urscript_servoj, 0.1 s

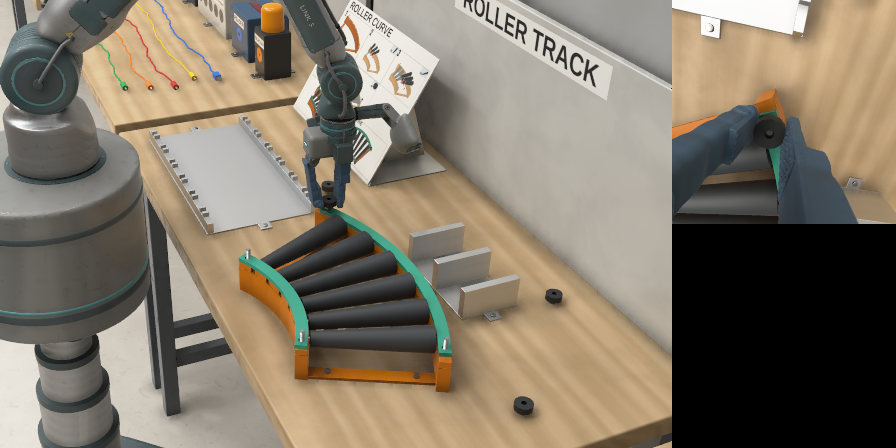R joints 31 41 113 1 27 79, 461 -257 937, 0 1 -100, 93 -36 0, 26. Torso joints 295. Base. Camera -552 -1433 1838, 56 64 -52, 77 -64 3
servoj([0.5439, 0.7076, 1.9661, 0.0185, 0.4655, 1.3829])
rq_move(180)
set_torso([0.295])
set_base([0.000, 0.000, 0.0000])

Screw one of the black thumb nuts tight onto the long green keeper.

servoj([0.5595, 0.7093, 1.9643, 0.0077, 0.4706, 1.8832])
rq_move(254)
set_base([0.000, 0.000, 0.0001])
